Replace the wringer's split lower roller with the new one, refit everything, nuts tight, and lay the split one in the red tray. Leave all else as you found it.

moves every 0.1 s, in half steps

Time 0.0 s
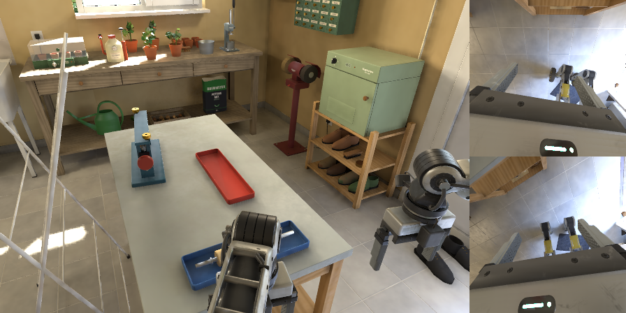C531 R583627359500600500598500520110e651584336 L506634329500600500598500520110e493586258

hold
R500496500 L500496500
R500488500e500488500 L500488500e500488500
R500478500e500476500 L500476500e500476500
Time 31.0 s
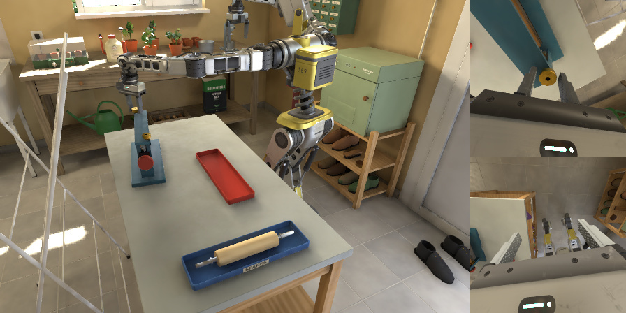C531 R504580694500600500577500564110e574537705 L391634572500600500416500554042e461579557

L500500500500612500500
L500500500500610500500
L500500500500610500500
L500500500500610500500
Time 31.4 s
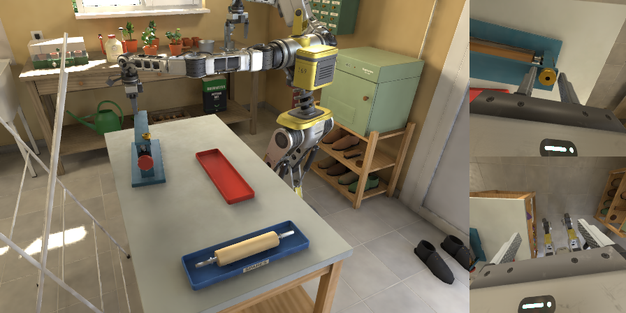C531 R504580694500600500577500564110e574537705 L391634573500600500484500599042e461580557

L500500500500610500500
L500500500500610500500
L500500500500610500500
Re500500500 L500500500500610500500e498494501
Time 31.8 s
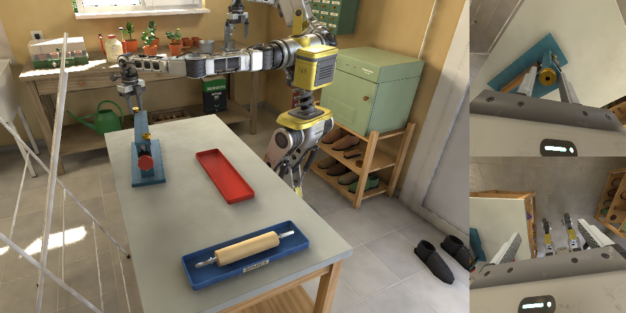C531 R504580694500600500577500564110e574537705 L391634572500600500563500578042e461580557

L500500500498612501500
L500500500500612500500
L500500500500610500500
L500500500500610500500
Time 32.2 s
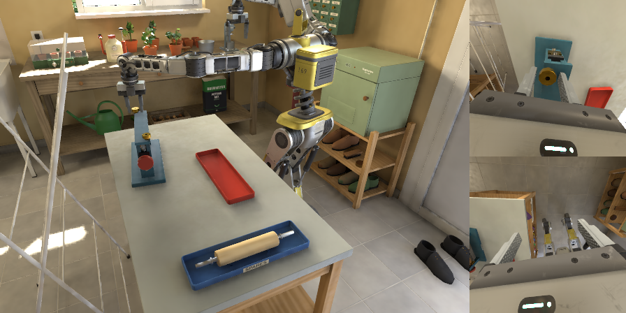C531 R504580694500600500577500564110e574537705 L391634572500600500600500505042e461579557

L500500500500610500500
L500500500500610500500
L500500500500610500500
L500500500500610500500
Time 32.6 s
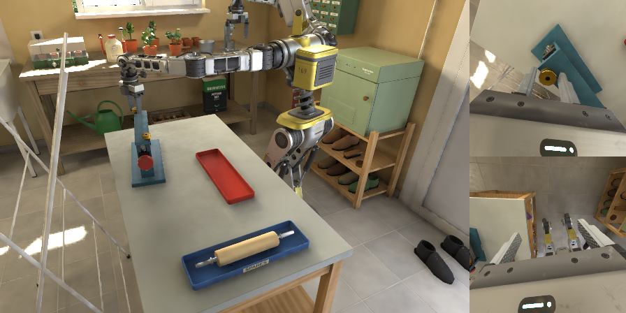C531 R504580694500600500577500564110e574537705 L391634572500600500571500430042e461580557

L500500500500604500460
L500500500500566500460
Re500500500 L500500500500518500463e500492497
L500500500500460500500
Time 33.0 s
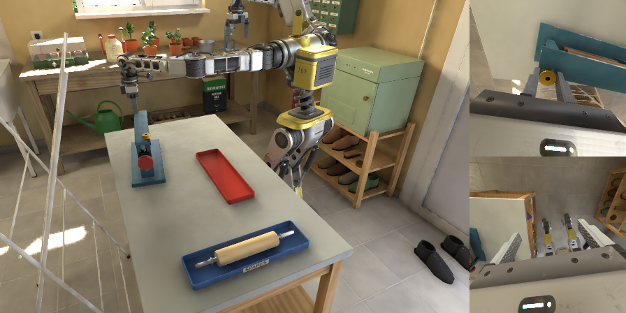C531 R504580694500600500577500564110e574537705 L391634572500600500530500404031e461579557

L500500500500412500500
L500500500500392500500
L500500500500390500500
L500500500500390500500
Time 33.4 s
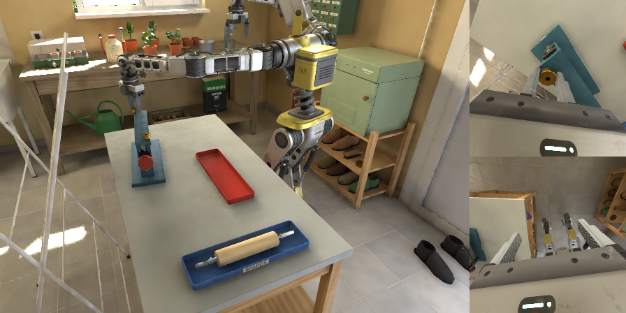C531 R504580694500600500577500564110e574537705 L391634573500600500586500449031e461579557

L500500500500390500500
L500500500500390500500
L500500500500390500500
L500500500500388500500
